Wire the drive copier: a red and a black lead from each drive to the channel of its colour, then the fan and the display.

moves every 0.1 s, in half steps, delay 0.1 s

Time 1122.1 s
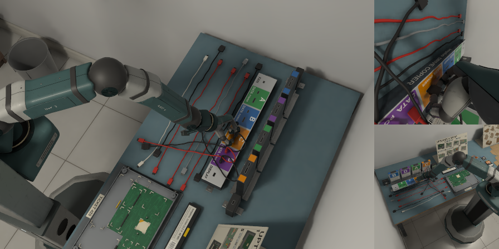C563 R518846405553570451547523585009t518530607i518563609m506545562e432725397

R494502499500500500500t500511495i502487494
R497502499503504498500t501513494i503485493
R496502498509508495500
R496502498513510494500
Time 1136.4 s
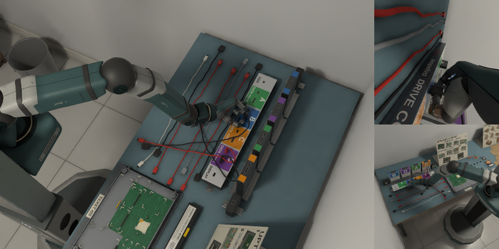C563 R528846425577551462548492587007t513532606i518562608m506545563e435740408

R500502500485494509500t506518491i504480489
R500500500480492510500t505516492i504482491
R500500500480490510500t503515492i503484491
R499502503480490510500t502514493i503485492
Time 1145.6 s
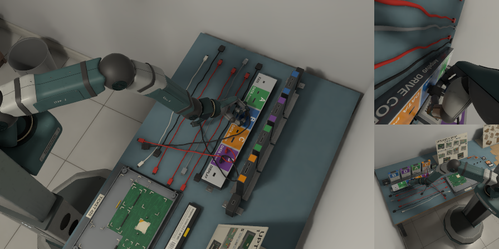C563 R529845426576551459541510590008t515530607i518562609m506545562e435737409

R500500500
R500496500
hold
hold
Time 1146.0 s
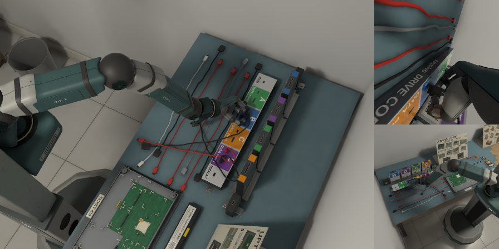C563 R529845426576551459541511590008t515530607i518562609m506545562e435736409

hold
R498500501
R498502501
R500502500
R500502500
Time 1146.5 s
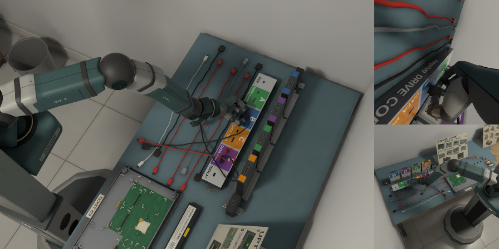C563 R529845426576551459541511590008t515530607i518562609m506545562e435736409

R500502500t500511494
R500502500
R500502500
hold
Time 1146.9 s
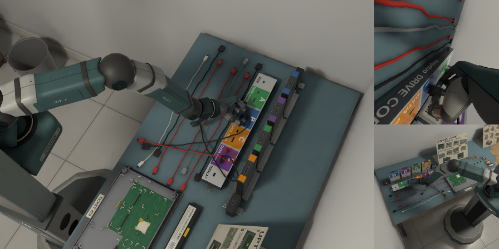C563 R529845426576551459541510590008t513530607i518562609m506545562e435737409

hold
R500496500
R500492500
R500486500
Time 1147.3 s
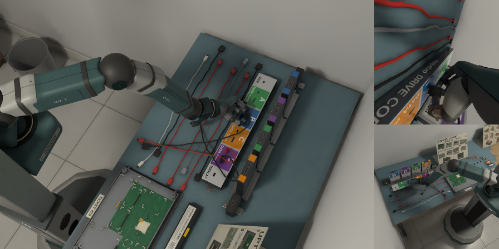C563 R529845426576551459541511590008t513530607i518562609m506545562e435736409

R500484500
R500488500
hold
hold
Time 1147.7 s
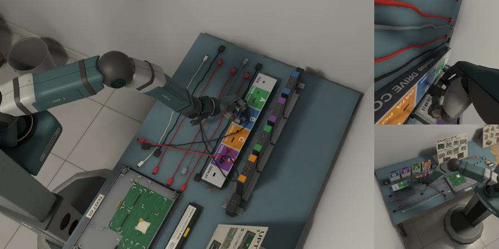C563 R529842426576551459541510590008t513530607i518562609m506545562e434734409

B501500500
B510500500
B525500500
B538500500
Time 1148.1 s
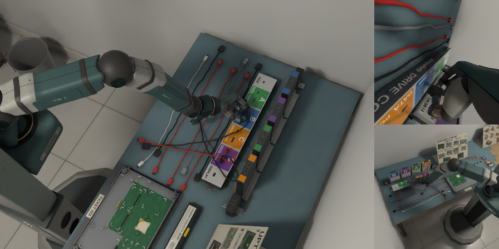C563 R530842429576551460541510591008t513530607i518562609m506545562e436734413

B542500500
B536500500
B521500499
hold
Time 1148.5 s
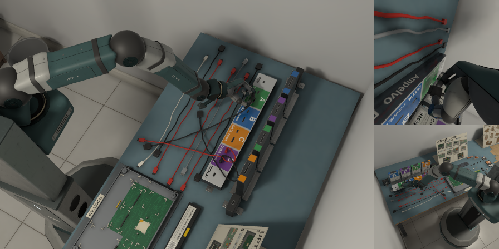C563 R536843444576551459541511590008t513530607i518562609m506545562e442734427

hold
hold
hold
hold
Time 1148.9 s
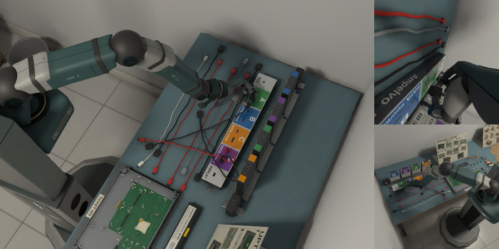C563 R536842443576551459541511590008t513530607i518562609m506545562e442734426

hold
R499500494
R486500466505506497500
R474500436510514494500
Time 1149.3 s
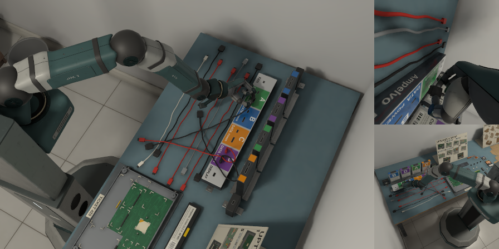C563 R535842440576550458543509590008t513530607i518562609m506545562e442733425

R469500427509514492500
R472500435507512493500
R480508453506510494500
R488516470503506498500
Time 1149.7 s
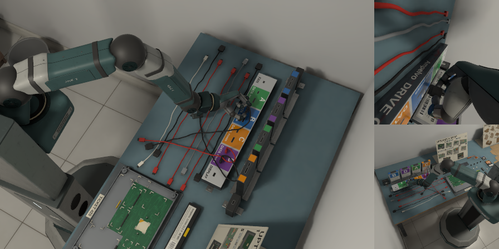C563 R529843427574549455552501586008t513530607i518562609m506545562e443732419

R493514485
hold
hold
hold
hold
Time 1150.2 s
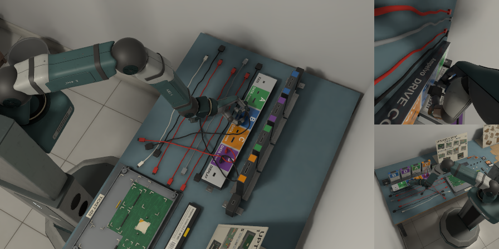C563 R528845425574550454553501585008t513530607i518562609m506545562e443733419

R503500501497498502500
R503500501490496504500
hold
hold
R501502502
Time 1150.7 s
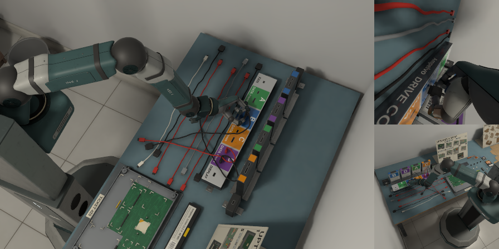C563 R528845425574549453551505586008t513530607i518562609m506545562e443733419

hold
R500504500
hold
R499504503
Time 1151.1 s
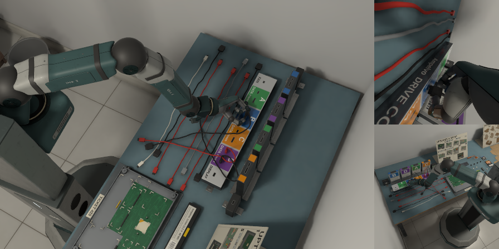C563 R529845425574549453551505586008t513530607i518562609m506545562e443733419

hold
hold
R500504500498500501500
hold
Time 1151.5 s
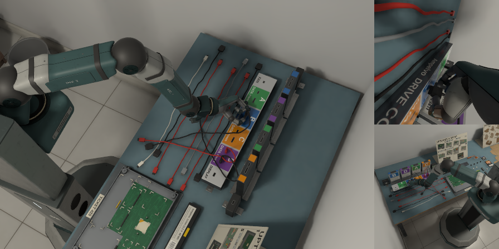C563 R529845426574549453551505586008t512530607i518562609m506545562e443733419

hold
R498502497
R497502495
R499502498
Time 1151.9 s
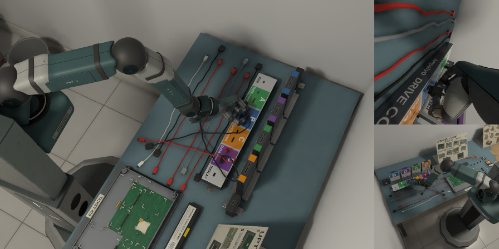C563 R528845425574549453551506586008t512530607i518562609m506545562e443733419

hold
R498502501
R497502499
hold
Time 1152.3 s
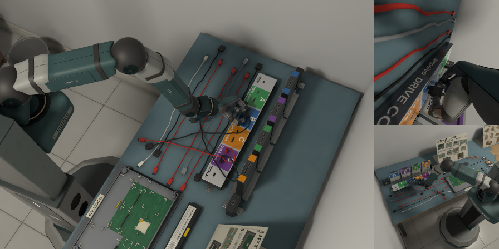C563 R528845426574549453551506586008t512530607i518562609m506545562e443733419

R500502500
hold
R498502501
hold
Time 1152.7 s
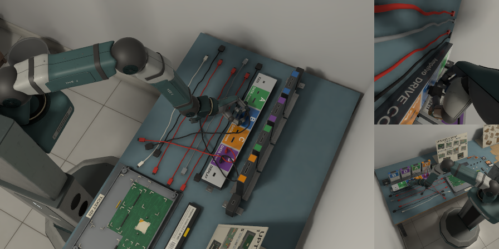C563 R528845426574549453551506586008t512530607i518562609m506545562e443733419

R501504502
R502504503
hold
hold
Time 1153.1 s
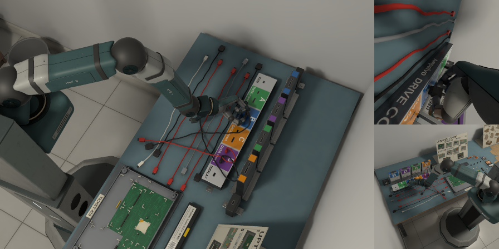C563 R529845426574549454551506586008t512531607i518562609m506545562e443733419

hold
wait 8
R498502497
R495502496
R494502494
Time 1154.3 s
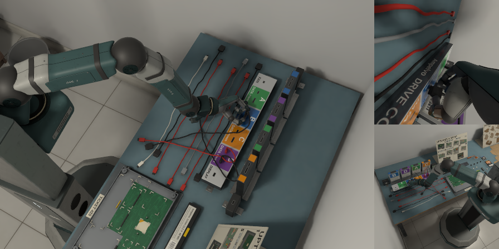C563 R528845426574549453551506586008t512531607i518562609m506545562e443733419

R497502495
R497500495
R497500495
hold
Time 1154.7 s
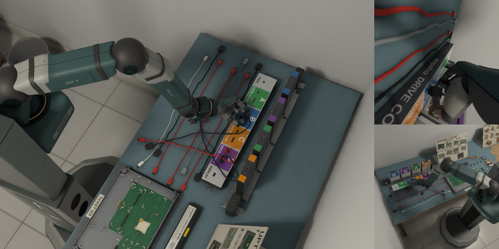C563 R527846425574549453551506586008t512531607i518562609m506545562e443733419

R497500499
R499498503
R500498504
R501500506
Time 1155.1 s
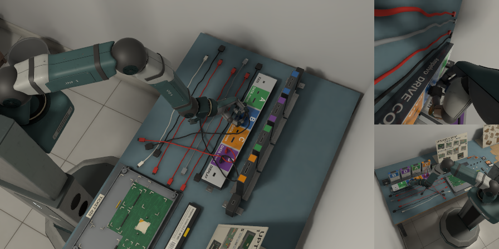C563 R527845425574549453551506586008t512531607i518562609m506545562e443733419

R501500506
R500500504t503508496i502491496
R500500504t504505497i501493497
hold
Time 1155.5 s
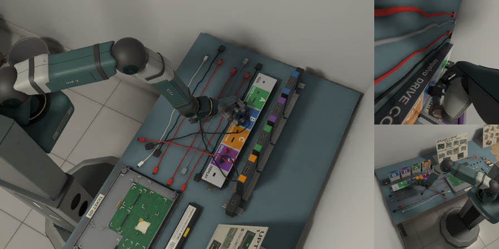C563 R528846426574549453551506586008t513531607i518562609m506545562e443733419

hold
Rt503506497i502491496
Rt503508496
Rt503510495i502489494m500500501
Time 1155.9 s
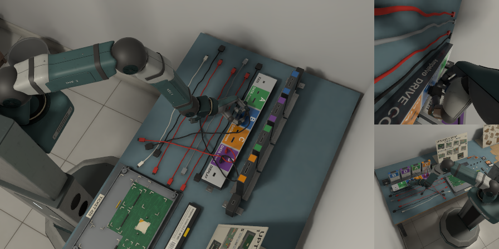C563 R528845426574549453550506586008t513531607i518562609m506545562e443733419

R499500503500500500500t504512494i502487493
R502500503t504513493i502485492
R502502503502502499500
R501502502505502497500
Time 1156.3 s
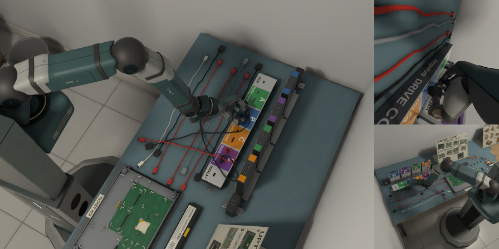C563 R528845426574549454551505586008t513531606i518562609m506545563e443733419

R498504501508504495500
R498506501513506494500
R499506498513506494500
R499508498510504494500
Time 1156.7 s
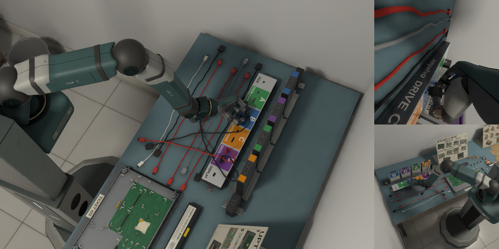C563 R528846426574550455553496584007t511531606i518562609m506545563e443735419

R500508500507502496500
R500506500503502498500
hold
R500506500
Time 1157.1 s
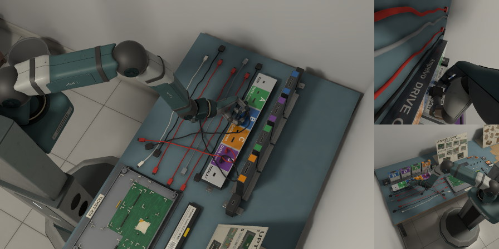C563 R528846426575549456554493584007t511531606i518562609m506545563e443736419

hold
R499506498
R499506498502502499500
R500506496503502498500
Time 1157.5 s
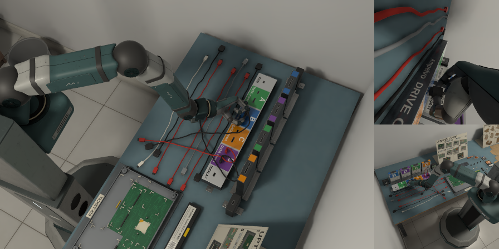C563 R528846426575549456554492583007t511531606i518562609m506545563e443736419

R499506494503502498500t507513494
hold
hold
hold
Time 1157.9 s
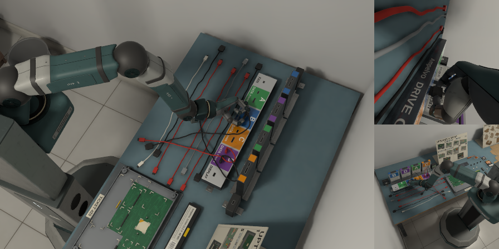C563 R528846426575549456555490583007t512531606i518562609m506545563e444737419

R499504498499500498500t507517491i504482489
R499504498497498495500t507518490i504481488
R499504498495498491500t507519490
R499506498495498491500
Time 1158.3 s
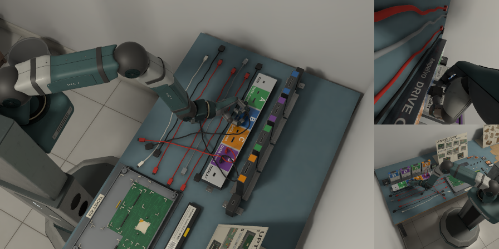C563 R528846426577546456554490584007t512532606i518562609m506545563e444738419

hold
R498510497
R498512497
R498514497
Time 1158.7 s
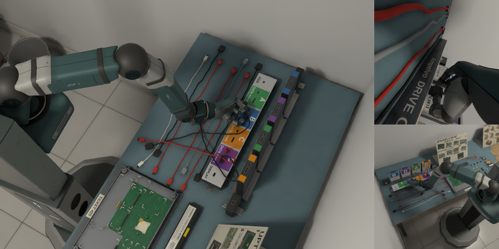C563 R528846425579543456553489584006t512532606i519562608m506545563e444739419

hold
hold
hold
R498514497t508522488i504477485
R498518497t509523487i505476484
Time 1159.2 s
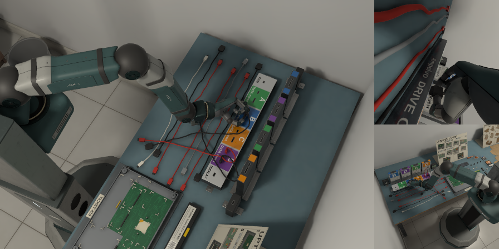C563 R528846425579543456553489584006t511532605i519562608m506545563e444740419

R497520495500500500500
R497520495i505476484
hold
hold
